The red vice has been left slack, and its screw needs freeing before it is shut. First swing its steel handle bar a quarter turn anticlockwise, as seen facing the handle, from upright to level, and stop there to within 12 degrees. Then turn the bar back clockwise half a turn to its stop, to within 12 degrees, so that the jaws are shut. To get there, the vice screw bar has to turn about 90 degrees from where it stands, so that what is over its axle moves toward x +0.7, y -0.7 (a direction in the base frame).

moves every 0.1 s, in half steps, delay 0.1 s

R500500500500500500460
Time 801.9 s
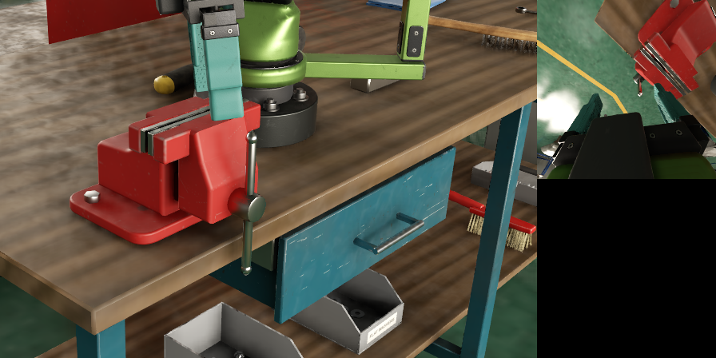C525 R491571448512599492480510597094e498483523

R503500500498498501460
R504498502493496505460
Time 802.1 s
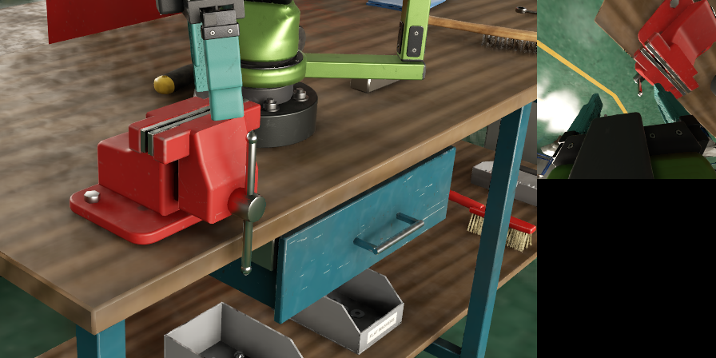C525 R492571448512599492479511597087e498483523

R509496503488494511460
R515492504482490520468
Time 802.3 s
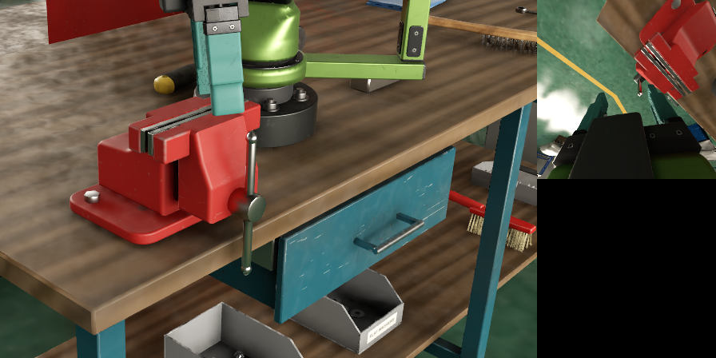C525 R492571449509599488477514596058e498483526

R519492506478488525500
R523494508479488526500
